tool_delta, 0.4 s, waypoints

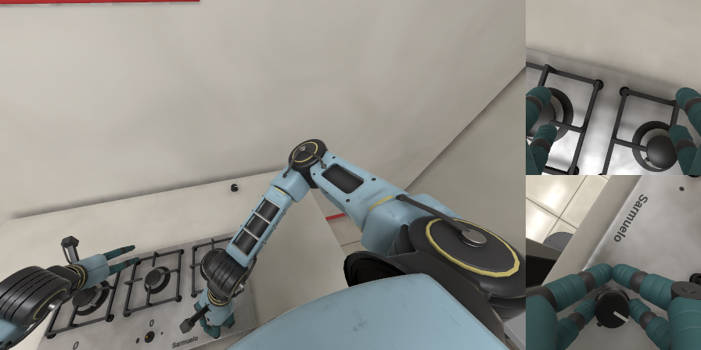R -138 609 31, -29 91 -31, -72 0 69, 0, tips 19 -8 128, 19 6 127, -19 19 132, -19 -21 131. L -432 536 146, -24 87 44, 88 0 48, 102, tips 19 59 131, 19 -59 131, -19 -59 131, -19 59 131. Base. Camera 670, 0 74 67, 100 0 0

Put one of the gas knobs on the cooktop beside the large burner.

R496501506502500496500t500502499i500497499m500481493r500519493 L500500500500500500501t500500500i500500500m500500500r500500500 B500500500
